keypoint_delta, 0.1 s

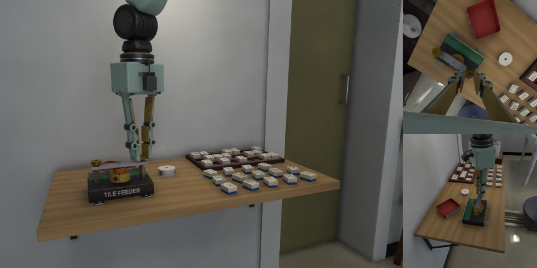R -170 196 803, 0 100 0, 68 0 74, 25. Camera 312, 0 18 98, 100 0 0

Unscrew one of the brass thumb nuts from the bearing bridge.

R500500500491500490509500510
